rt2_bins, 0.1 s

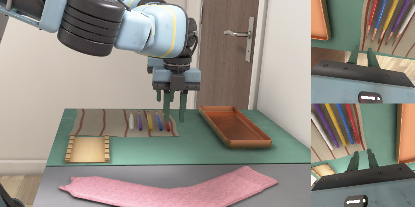R 537 -109 48, 1 1 -100, 100 -4 1, 26. L 540 97 47, 0 0 -100, -100 5 0, 26. Base. Camera 385 -1066 339, 11 96 -26, 99 -10 4

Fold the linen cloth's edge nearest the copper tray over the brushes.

0 128 128 122 128 128 128 196 129 130 122 128 128 128 195 128 128 128
